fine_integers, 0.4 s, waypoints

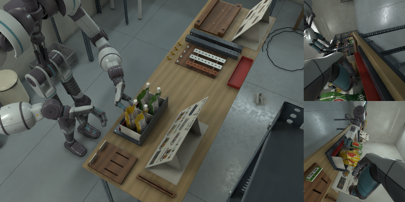R 575 -265 197, 84 -14 -52, 17 99 1, 34, tips 21 31 153, 30 85 154, 5 85 154. L 610 -2 58, 94 -3 -35, 0 100 -9, 0, tips 19 -49 153, 29 -67 155, 5 -69 154. Base. Camera 1216 -812 1499, -30 51 -81, 87 50 -1
57532,-26504,19664,1885,21130,-935,3426,2141,3070,15277,3011,8549,15447,530,8524,15403,61024,-197,5751,-565,19266,-846,0,1920,-4929,15250,2876,-6697,15466,459,-6929,15422,0,0,0

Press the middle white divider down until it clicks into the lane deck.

57728,-26534,19599,1887,21146,-935,3432,2140,3013,15281,3007,8468,15456,532,8451,15399,61908,-117,4521,-604,19834,-819,0,2698,-8731,13348,2844,-4006,14157,709,-5603,14801,6,-2,-1
